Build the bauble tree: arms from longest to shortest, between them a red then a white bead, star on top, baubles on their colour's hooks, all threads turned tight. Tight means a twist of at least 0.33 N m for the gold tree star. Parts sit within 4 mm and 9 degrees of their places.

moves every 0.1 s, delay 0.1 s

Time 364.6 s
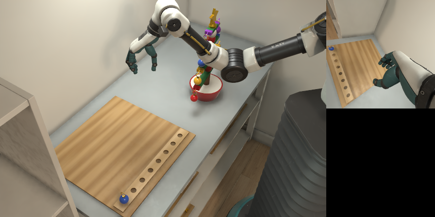C544 R472684475511599487401510492049t515514625i521579626m504579625r487579622l472581609e551684477

B531539552
B525531542
B518522530
B510512517
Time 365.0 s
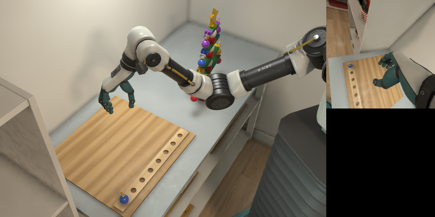C544 R459684433513599489403510478049t515514625i521579626m504579625r487579622l472581609e538684450

hold
R502498503
hold
hold
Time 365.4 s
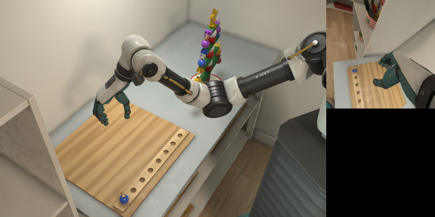C544 R459684429513599489403510476049t515514625i521579626m504579625r487579622l472581609e537684448

hold
hold
hold
hold
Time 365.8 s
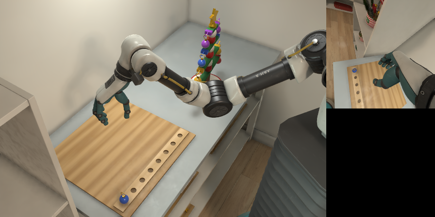C544 R458684428513599489403510476049t515514625i521579626m504579625r487579622l472581609e537683447

hold
hold
hold
R502506496499502500500
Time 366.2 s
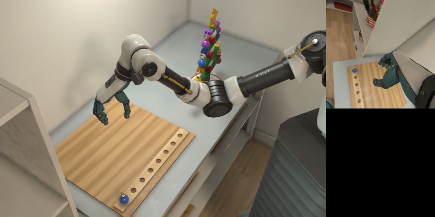C544 R458684428513599489403510476049t515514625i521579626m504579625r487579622l472581609e537684447

R502515492498505500500
R503530488497509501500
R504541484495513502500
R505549481495515503500
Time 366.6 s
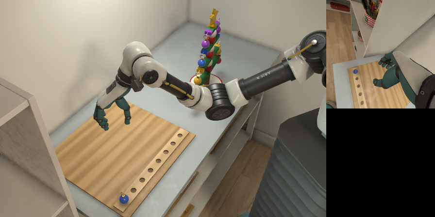C544 R459693425511598485402509484049t515514625i521579626m504579625r487579622l472581609e543691446

R506553478495517503500
R506554478496517503500
R506555478497517503500
R505555478498517504500
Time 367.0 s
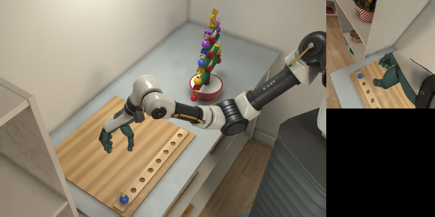C544 R460714416503597477400505507049t515514625i521579626m504579625r487579622l472581609e555703438

R505555478499517504500
R505551481499515503500
R505547484500512502500
R503534489500507501500
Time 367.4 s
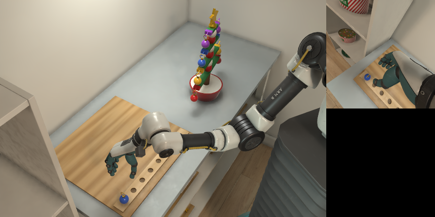C544 R461736408494597475404501528049t515514625i521579626m504579625r487579622l472581609e565708430

R501522493
R500509498
hold
R501498500
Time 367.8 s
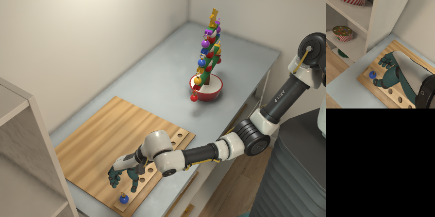C544 R461745406492597475405500532049t515514625i521579626m504579625r487579622l472581609e566709428

hold
hold
R500504497t500501500i500499500
R499510495500500501500
R499520493500499501500
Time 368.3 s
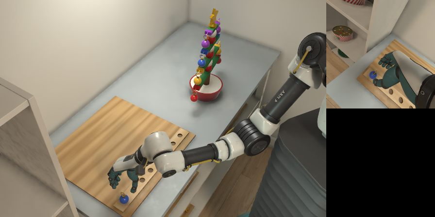C544 R461747405492597475405500532048t515515625i521578626m504579625r487579622l472581609e566709428

R498526494
R499527496
R500522498
R501516499
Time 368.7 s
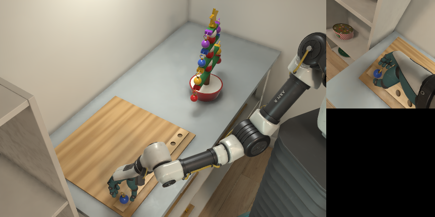C544 R460758404492597475405500531048t515515625i521578626m504579625r487579622l472581609e566708427

R502510500
R501504500
hold
R501499500
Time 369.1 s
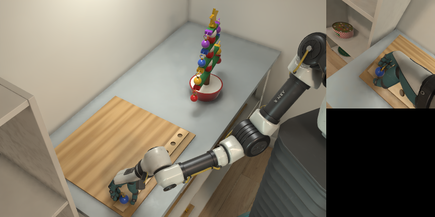C544 R460761404492597475405500531048t515515625i521578626m504579625r487579622l472581609e566708427

hold
hold
Rt500511500i500493500m500488500r500488500l501493500
hold
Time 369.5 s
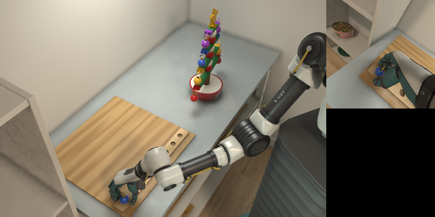C544 R460761404492597475405500531044t515517625i521577626m504576626r487577622l472579609e566708427

Rt500506499i500493499m500494499r500495500l500493500
Rm500499499r500495500l500492500
Rt500505499i500496499m500499499r500495500l500492500
Rt500509498i499495499m500497499r500498500l500498500
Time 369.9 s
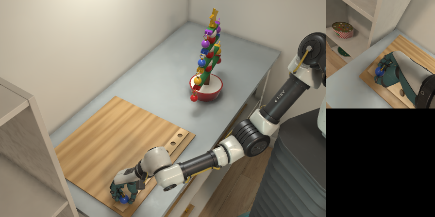C544 R460761404492597475405500531031t515524624i521570625m504569625r487567622l472569609e566708427

R501494500t500510498r500497500l500497500
R501486500i500495499m500496499
R501475501500499500500i500495499
R501464502500498499500
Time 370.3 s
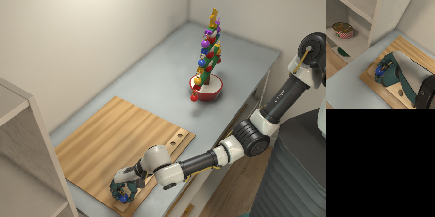C544 R460757404492597475405500531028t515526624i521569625m504569625r487564622l472566609e566708427

R500455507501495498500t501508498i500494499
R499448514501490496500t501509498
R499445519502487495500m500496499
R499444523502485494500
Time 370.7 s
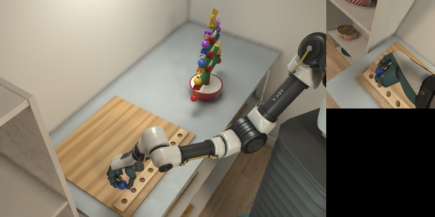C544 R460738409499597476402504520028t515526624i522568625m504569625r487564622l472566609e562707432

R499446523502485495500
R500446523502485495500
R501445523502486496500
R501444523503486496500
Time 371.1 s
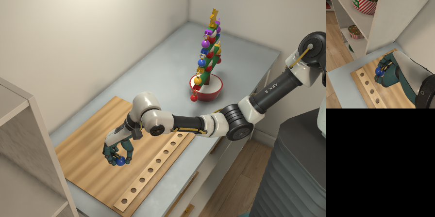C544 R460717418510597480400510500028t515526624i522568625m504569625r487564622l472566609e552700441

R501446523503486497500
R502446523503486498500
R502448523503487498500
R503453521503489499500
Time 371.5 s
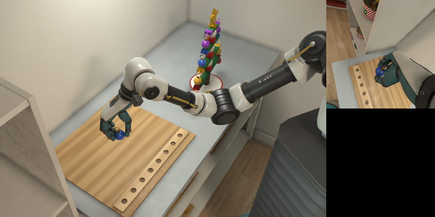C544 R460696428516598487403514482028t515526624i522568625m504569625r487564622l472566609e542690449

R502461517502491499500
R502472512501494500500
R502484506501497500500
R502493502
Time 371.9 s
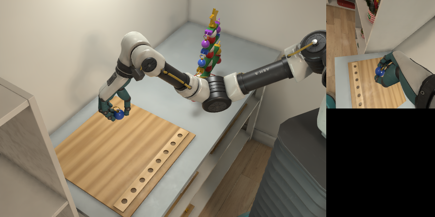C544 R460685434518598490405515473028t515526624i522568625m504569625r487564622l472566609e537683453

hold
hold
hold
B499499499
B497496495
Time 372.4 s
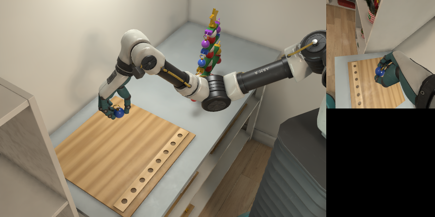C544 R461685434518598491405515473028t515526624i522568625m504569625r487564622l472566609e537683453

B493492488
B488487481
B484483476
B480479470
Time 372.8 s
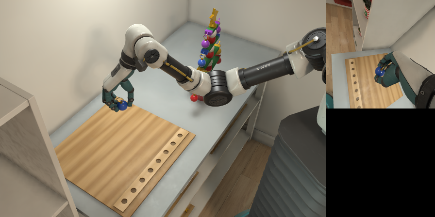C544 R464685448517598490404515478028t515526624i522568625m504569625r487564622l472566609e542683464

B477476465
B473473460
B471470457
B470469454
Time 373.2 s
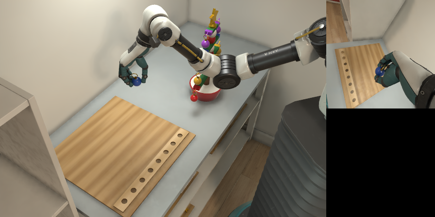C544 R476685481516598488402515489028t515526624i522568625m504569625r487564622l472566609e554683487

B468467451
B466466450
B465465449
B466465449
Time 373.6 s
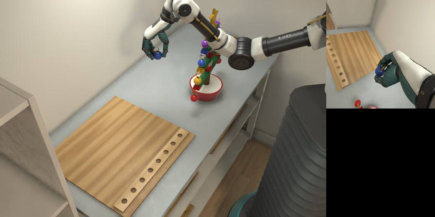C544 R496685520514598485401515503028t515526624i522568625m504569625r487564622l472566609e575683515

B467466450
B469468453
B470470455
B472471458
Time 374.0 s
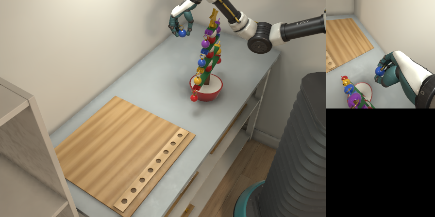C544 R521685555512598484403515517028t515526624i522568625m504569625r487564622l472566609e597683539

B475474463
B479478468
B482481472
B486484477
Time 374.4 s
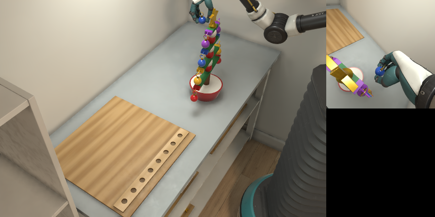C544 R541685577510598482405515527028t515526624i522568625m504569625r487564622l472566609e616683553

B490489484
B494494491
hold
hold
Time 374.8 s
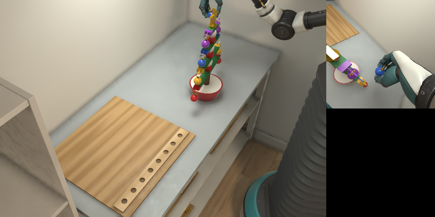C544 R548684584510598482406515530028t515526624i522568625m504569625r487564622l472566609e622683558

hold
hold
hold
hold
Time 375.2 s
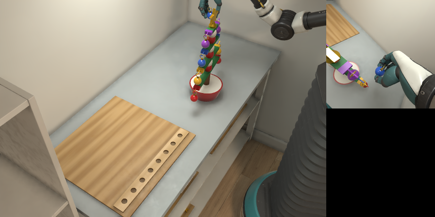C544 R547685584510598482406515530028t515526624i522568625m504569625r487564622l472566609e622683558

hold
hold
hold
R505503498500499502500
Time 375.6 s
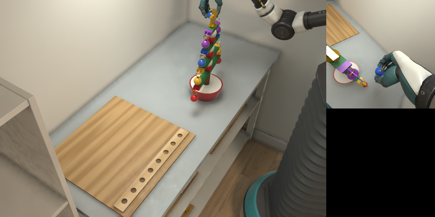C544 R548685584510598482406515530028t515526624i522568625m504569625r487564622l472566609e622683558

R511510498499498504500
R520522498497496506500
R526529497496496508500
R528532496495495509500
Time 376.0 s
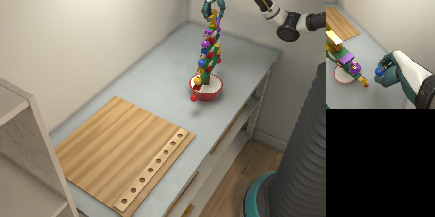C544 R554693583503598480404508525028t515526624i522568625m504569625r487564622l472566609e637690565

R525529495495496509500
R517522492496497507500
R508515490498498504500
R499508487499499502500
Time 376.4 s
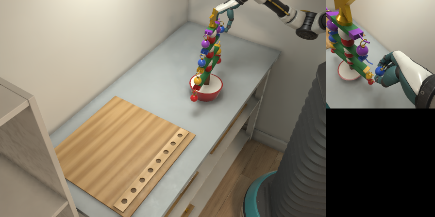C544 R561702581495597475402500520028t515526624i522568625m504569625r487564622l472566609e656694573

R495506487
R496503491
hold
hold
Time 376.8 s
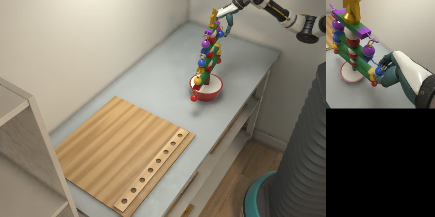C544 R559705578495597475402500520028t515526624i522568625m504569625r487564622l472566609e655696570

hold
hold
R500498497499499502500
R500499495498498504500
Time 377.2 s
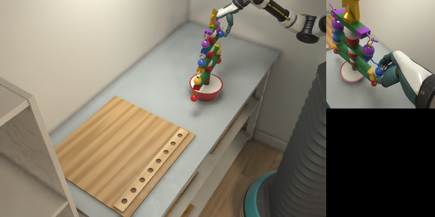C544 R559705578494596474402499520028t515526624i522568625m504569625r487564622l472566609e655696570

R497501491498498503500
R495503486499498502500
R492503483
R493504484
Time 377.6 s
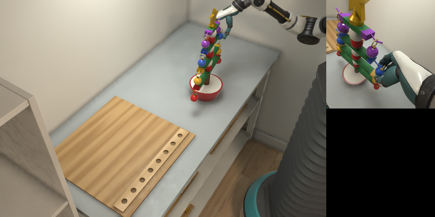C544 R557706573491596472402496517028t515526624i522568625m504569625r487564622l472566609e655698567

R495505488
R498505494
R500503497
hold
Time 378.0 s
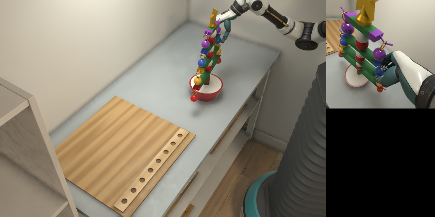C544 R556708570491596472402496517028t515526624i522568625m504569625r487564622l472566609e653701564

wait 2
Rt500505499i499497499m500498499
Rt499500500i500499500m500499500
Rt500498500i500502500m500502500r500502500l500502500
Rt500496500i500504500m500505500r500505500l500505500
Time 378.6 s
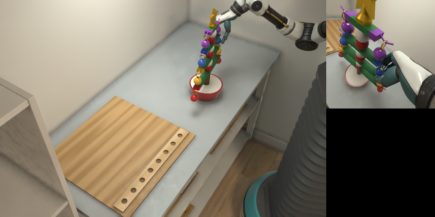C544 R556708570491596472402496517029t515525624i521569625m504569625r487564622l472566609e653701563

Rt500490500i500511500m500511500r500516500l500515500
Rt500480500i500519500m500518500r500523500l500523500
Rt500483500m500516500
Rt500489500m500510500r500512499
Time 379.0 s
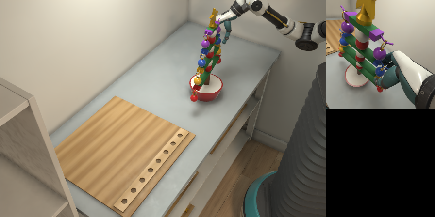C544 R556708570491596472402496517058t515511624i521584626m504583625r487583622l472586610e653701563

Rl500503499
Rr500502500
hold
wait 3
R501496502
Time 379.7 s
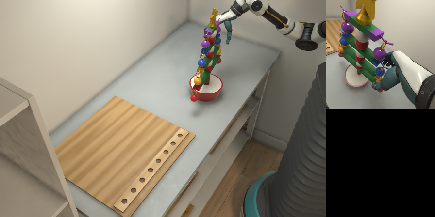C544 R556708570491596472402496517071t515504624i521589625m504590625r487590622l472591609e653701563

R502493506
R503489512
R505487517
R505485520
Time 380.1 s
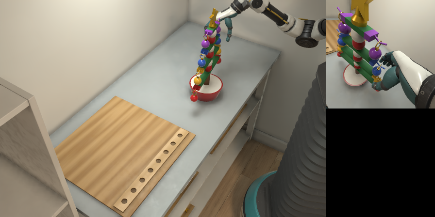C544 R557705575491596472402496517071t515504624i521589625m504590625r487590622l472591609e654697568

R506486521500501501500
R506490522501502501500
R508495525501502500500
R508497523501502500500
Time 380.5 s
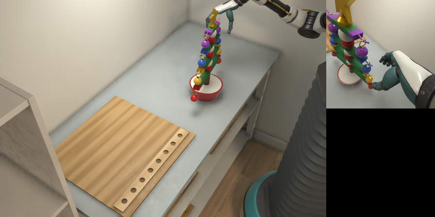C544 R559702585490596473402496519071t515504624i521589625m504590625r487590622l472591609e658691576

R506498518
R504499510
hold
hold
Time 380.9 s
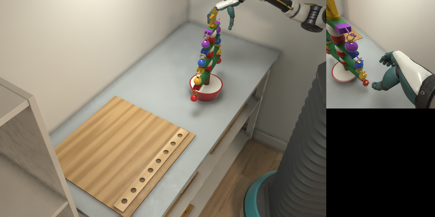C544 R561702590490596474402495520071t515504624i521589625m504590625r487590622l472591609e661688579

hold
hold
R500498499
hold
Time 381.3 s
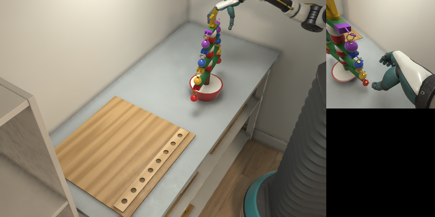C544 R560702590490596474402495520071t515504624i521589625m504590625r487590622l472591609e661688579

hold
hold
hold
